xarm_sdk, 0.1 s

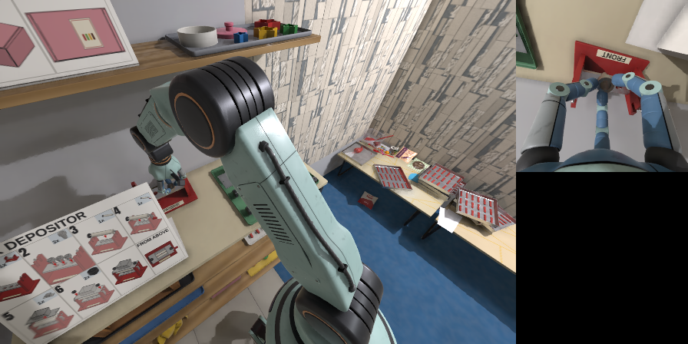R 577 73 1003, 22 2 -98, 41 91 11, 20, tips 0 -15 145, 22 12 146, -11 7 145. Base. Camera 28 155 1543, 50 -48 -73, -69 -72 0
arm.set_servo_cartesian([576.9, 73.0, 1002.6, 173.6, 11.1, 154.6])
arm.set_gripper_position(117)
arm.move_thumb(0.0, -14.9, 145.4)
arm.move_index(22.2, 12.2, 146.3)
arm.move_middle(-11.1, 6.9, 145.4)
base.move(0.0, 0.0, 0.0)

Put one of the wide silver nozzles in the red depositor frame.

arm.set_servo_cartesian([619.4, 104.2, 1002.3, 176.7, 5.1, 158.0])
arm.set_gripper_position(26)
arm.move_thumb(1.0, -4.7, 140.4)
arm.move_index(4.2, 0.2, 137.3)
arm.move_middle(0.9, 0.9, 138.4)
base.move(0.0, 0.1, 0.0)
